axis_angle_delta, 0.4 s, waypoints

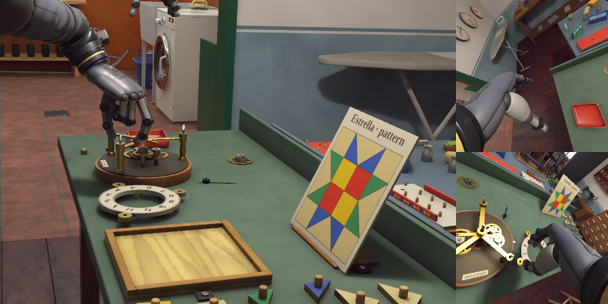R 380 -389 913, 0 -3 -100, 65 -76 2, 37, tips 14 21 124, 23 72 125, 6 74 126, -10 41 64, -22 40 57. L 631 -25 1109, 0 0 -100, -100 0 0, 96, tips 15 12 123, 21 -106 124, 4 -106 125, -13 -107 122, -28 -104 102. Base. Camera -137 -1465 1230, 55 79 -28, 83 -56 5

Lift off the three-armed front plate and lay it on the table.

right position: 3.8 3.8 2.3; rotation: 0.01 0.02 1.00 42.0; gripper: 3.7; thumb: 0.0 0.1 0.0; index: 0.0 0.0 0.0; middle: 0.0 0.0 0.0; ring: 0.0 0.0 0.2; little: 0.1 0.0 0.2
left position: -0.1 0.0 0.1
base: 0.0 0.0 0.0
